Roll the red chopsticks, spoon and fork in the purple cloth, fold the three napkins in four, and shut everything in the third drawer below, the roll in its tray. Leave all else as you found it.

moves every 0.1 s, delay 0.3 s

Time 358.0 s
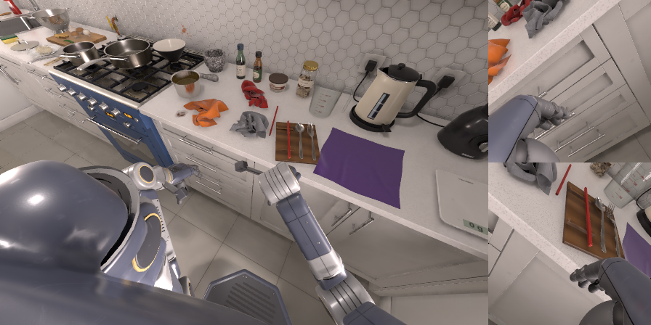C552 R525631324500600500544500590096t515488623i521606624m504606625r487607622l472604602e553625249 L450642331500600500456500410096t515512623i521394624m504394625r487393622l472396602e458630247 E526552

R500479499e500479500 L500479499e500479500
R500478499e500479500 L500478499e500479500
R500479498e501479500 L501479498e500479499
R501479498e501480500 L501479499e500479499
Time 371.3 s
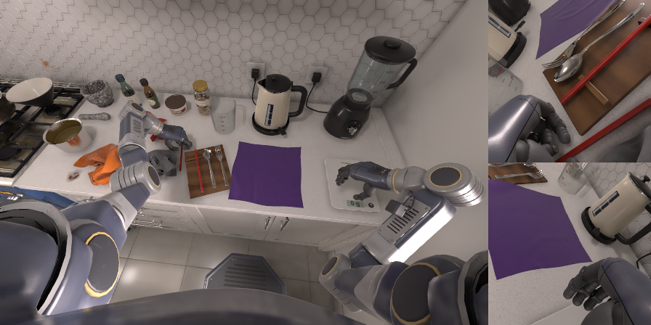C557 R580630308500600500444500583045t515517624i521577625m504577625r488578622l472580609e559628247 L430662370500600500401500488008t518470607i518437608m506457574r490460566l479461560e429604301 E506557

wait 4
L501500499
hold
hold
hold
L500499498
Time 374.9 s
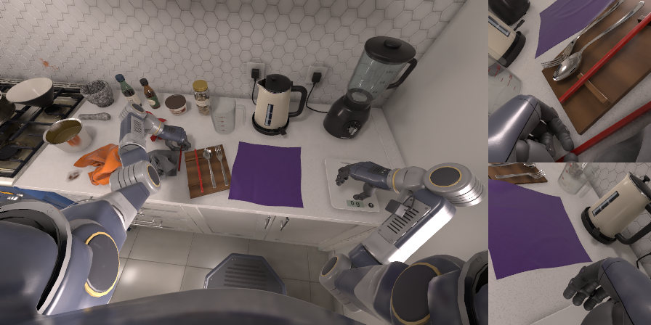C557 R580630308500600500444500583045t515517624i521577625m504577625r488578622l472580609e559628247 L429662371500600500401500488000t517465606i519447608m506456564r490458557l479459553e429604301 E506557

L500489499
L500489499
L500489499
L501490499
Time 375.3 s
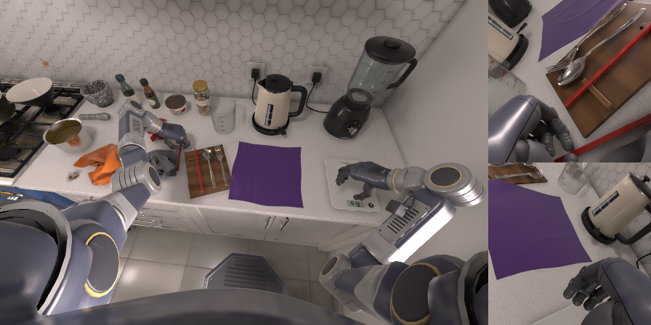C557 R580630308500600500444500583045t515517624i521577625m504577625r488578622l472580609e559628247 L430659370500600500401500488000t517465607i519447608m506456564r490458557l479459552e430605301 E506557

L501490499
L500490499
L500490499
L500491499
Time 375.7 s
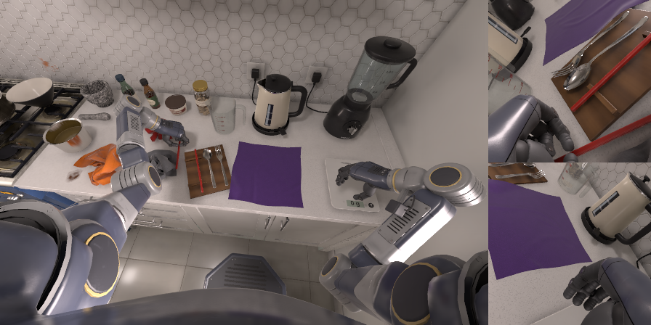C557 R580630308500600500444500583045t515517624i521577625m504577625r488578622l472580609e559628247 L430655370500600500401500488000t517465607i519447608m506456564r490458557l479459552e430605301 E506557

L500494499
L500496499
hold
hold
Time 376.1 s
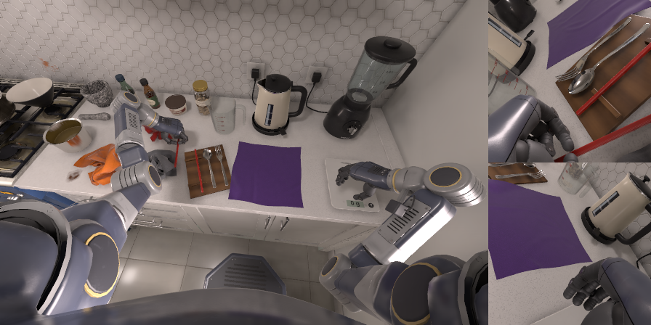C557 R580630308500600500444500583045t515517624i521577625m504577625r488578622l472580609e559628247 L429651371500600500401500488000t517465607i519447608m506456564r490458557l479459552e430604301 E506557

hold
L503498497500499500500
L506495495500497500500
L512490492500494500500
L516487490500491500500t501495498
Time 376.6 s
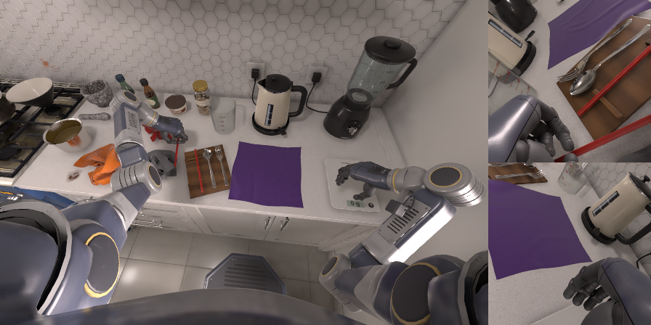C557 R580630308500600500444500583045t515517624i521577625m504577625r488578622l472580609e559628247 L429651371500600500401500488000t517465607i519447608m506456564r490458557l479459552e430604301 E506557

L521487488499489500500
L525488486499487500500
L528492486499486499500
L529496487499486499500
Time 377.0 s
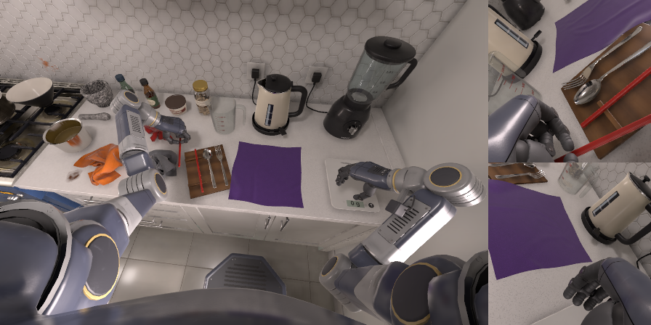C557 R580630308500600500444500583045t515517624i521577625m504577625r488578622l472580609e559628247 L434647368500600500402500479000t517465607i519447608m506456564r490458557l479459552e434609297 E506557

L530498487499487499500
L530499487499487499500
L530500486499486498500
L530500486499486498500
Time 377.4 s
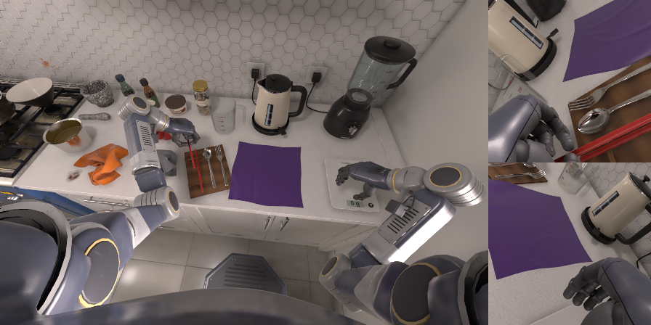C557 R580630308500600500444500583045t515517624i521577625m504577625r488578622l472580609e558628248 L446644363501600499408500460000t517465607i519447608m506456564r490458557l479459552e442617288 E506557

L529499487499487499500
L529499487498487499500
L530500487498486499500
L530500487499486499500
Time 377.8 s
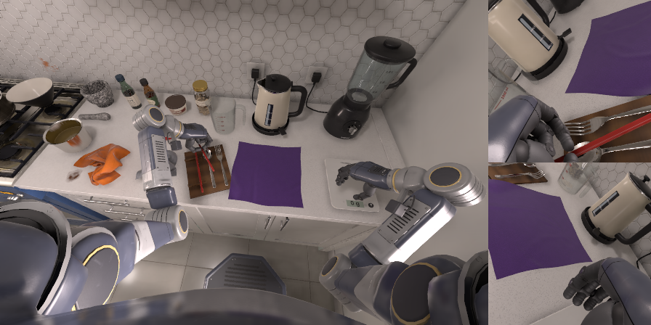C557 R579630308500600500444500583045t515517624i521577625m504577625r488578622l472580609e558628248 L459644357503600498418501442000t517465607i519447608m506456564r490458557l479459552e448623277 E506557

L530499487499486499500
L530499486499486498500
L530500486499486498500
L529500487499487499500
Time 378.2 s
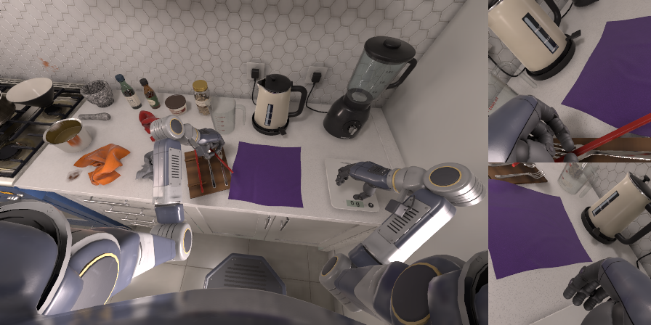C557 R579630308500600500444500583045t515517624i521577625m504577625r488578622l472580609e558628248 L472644352505600496432501427000t517465607i519447608m506456564r490458557l479459552e451627268 E506557

L529499487499487499500
L530500487499486499500
L530502487499486499500
L530505487499487499500
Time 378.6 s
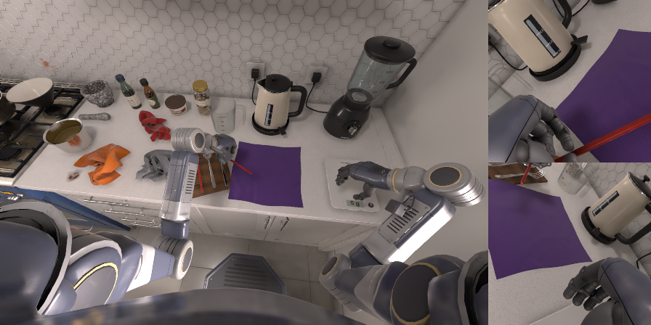C557 R579630308500600500444500583045t515517624i521577625m504577625r488578622l472580609e558628248 L485644346508600496449501414000t517465607i519447608m506456564r490458557l479459552e451628260 E506557

L531507487500487498500
L532510488500487498500
L532513488499487498500
L531514489499487498500
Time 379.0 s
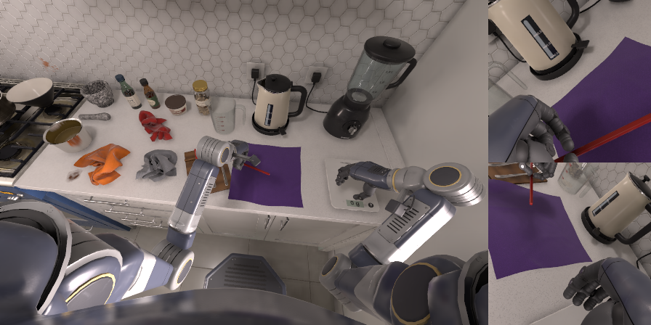C557 R579630308500600500444500583045t515517624i521577625m504577625r488578622l472580609e558628248 L500645340510599497469500405000t517465607i519447608m506456564r490458557l479459552e452629257 E506557

L527514490500489499500
L522513492500492499500
L514513494500494499500
L507513496
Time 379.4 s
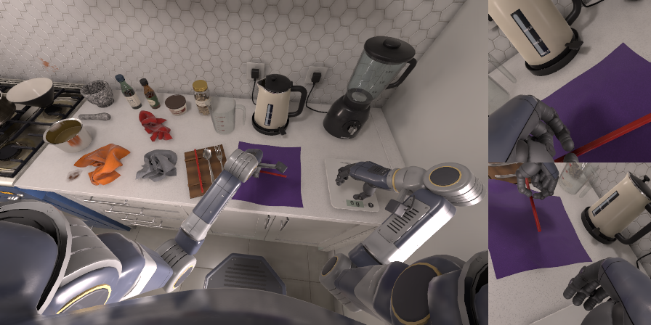C557 R579630308500600500444500583045t515517624i521577625m504577625r488578622l472580609e558628248 L513650336513599498486499401000t517465607i519447608m506456564r490458557l479459552e453629257 E506557

L502512498500499499500
L500512499
L499511499
L499509499
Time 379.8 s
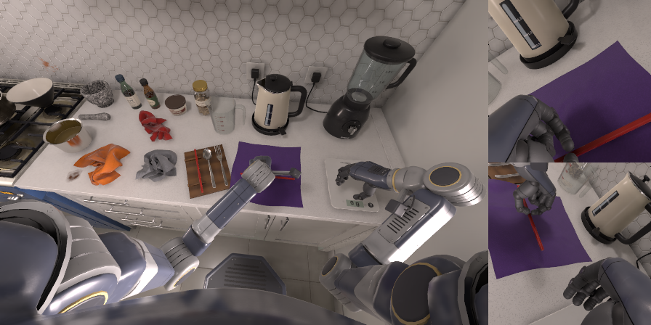C557 R579630308500600500444500583045t515517624i521577625m504577625r488578622l472580609e558628248 L520656334514599499495500400000t517465607i519447608m506456564r490458557l479459552e454628258 E506557

L499506499
L499503499
L499501499
hold
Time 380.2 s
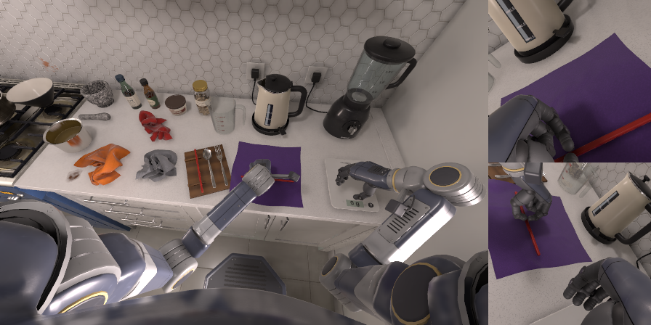C557 R579630308500600500444500583045t515517624i521577625m504577625r488578622l472580609e558628248 L520661334514599499495499400000t517465607i519447608m506456564r490458557l479459552e454629257 E506557

hold
hold
hold
L498499500
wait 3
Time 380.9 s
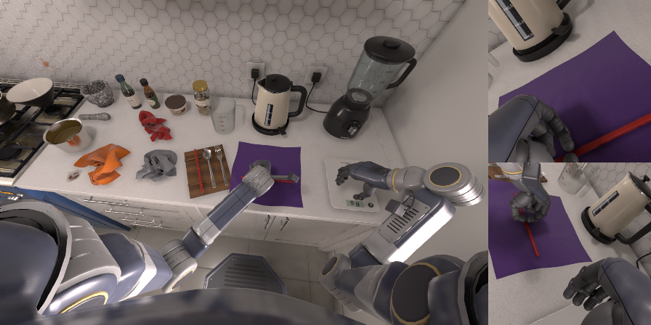C557 R579630308500600500444500583045t515517624i521577625m504577625r488578622l472580609e558628248 L520662334514599499495499400000t517465607i519447608m506456564r490458557l479459552e453629256 E506557

Lt501497498i500501499
Lt499500500i500501500
Lt500502500i500498500
Lt500503500i500497500
Li499495500m500500501r500500501l500500501
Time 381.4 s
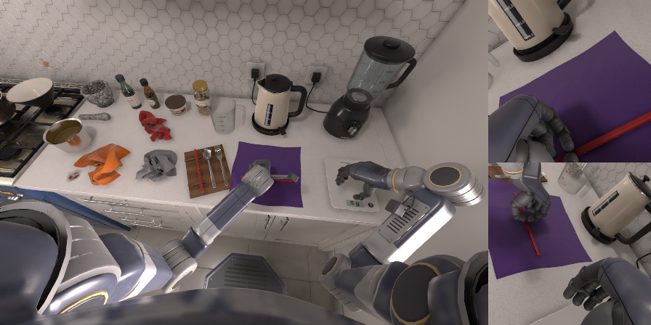C557 R579630308500600500444500583045t515517624i521577625m504577625r488578622l472580609e558628248 L520662334514599499495499400000t518464607i519446608m506456564r490458557l479459552e453629256 E506557

Lt500499500m500501505r500501504l500501502
Lt501500500i499496500m500501507
Lt500500499m500502505r500500504l501502503
Lt500503500i500496500m500501503r500499503l501502503
